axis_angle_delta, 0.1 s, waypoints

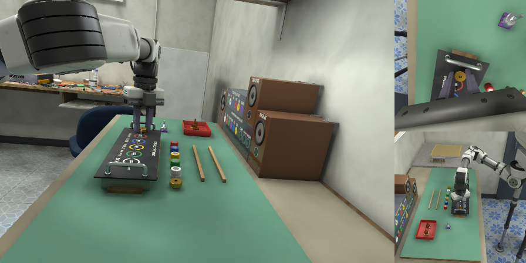R 635 104 63, 0 0 -100, 94 34 0, 24. Base. Camera 579 -616 272, 29 92 -27, 95 -27 12

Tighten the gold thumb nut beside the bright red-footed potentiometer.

position: 0.0 -0.1 0.0; rotation: -0.02 -0.01 -1.00 27.7; gripper: 0.0
base: -0.1 0.0 0.0
